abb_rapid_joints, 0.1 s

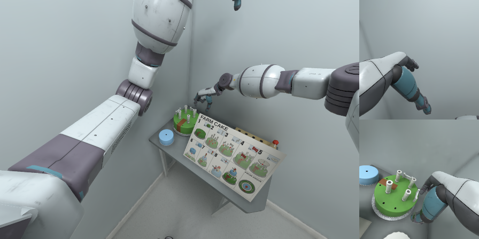R joints 102 29 -118 71 -47 34 142, 811 -58 141, -7 8 -99, 53 85 3, 46, tips 21 12 153, 22 103 155, 8 55 93. L joints 83 4 -24 100 36 -84 37, 732 -119 720, 38 -55 -74, -79 22 -57, 119, tips 22 14 152, 30 -130 154, 6 -130 154. Torso joints 559. Base. Camera 121 11 689, 70 9 -71, 13 -99 0
T_ROB_R: MoveAbsJ [102.5,28.8,-118.2,71.3,-47.4,33.8,142.0], vmax, fine, tool0;
T_ROB_R: g_MoveTo 46.1;
T_ROB_R: Set_thumb [21.4,12.4,153.2];
T_ROB_R: Set_index [21.7,103.2,154.6];
T_ROB_R: Set_middle [8.5,54.6,92.7];
T_ROB_L: MoveAbsJ [82.9,4.1,-24.4,99.7,36.2,-83.9,37.0], vmax, fine, tool0;
T_ROB_L: g_MoveTo 119.0;
T_ROB_L: Set_thumb [21.5,13.6,151.9];
T_ROB_L: Set_index [29.9,-129.6,153.6];
T_ROB_L: Set_middle [5.8,-130.1,154.5];
Set_torso [559.1];
Set_base [0.0,0.0,0.0];

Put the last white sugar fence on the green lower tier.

T_ROB_R: MoveAbsJ [105.1,35.0,-120.3,78.7,-49.7,31.4,142.0], vmax, fine, tool0;
T_ROB_R: g_MoveTo 46.7;
T_ROB_R: Set_thumb [21.6,11.7,153.2];
T_ROB_R: Set_index [21.7,103.6,154.6];
T_ROB_R: Set_middle [8.5,54.6,92.8];
T_ROB_L: MoveAbsJ [82.9,4.1,-24.4,99.7,36.1,-83.9,37.0], vmax, fine, tool0;
T_ROB_L: Set_thumb [21.3,13.5,151.9];
T_ROB_L: Set_index [29.9,-129.5,153.6];
